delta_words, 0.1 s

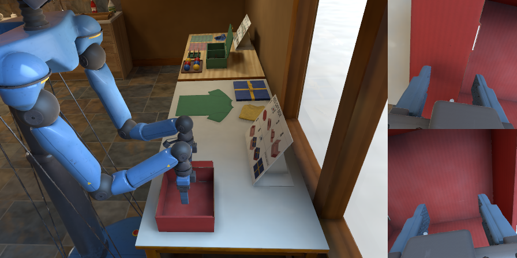R -86 855 784, 0 100 0, -5 0 -100, 70. L -79 854 965, 0 100 0, -5 0 -100, 60. Base. Camera 974, -3 56 83, 100 6 0

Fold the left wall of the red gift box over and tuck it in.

R down 3 near 2 L right 1 away 1 tipnear 1 B500500500
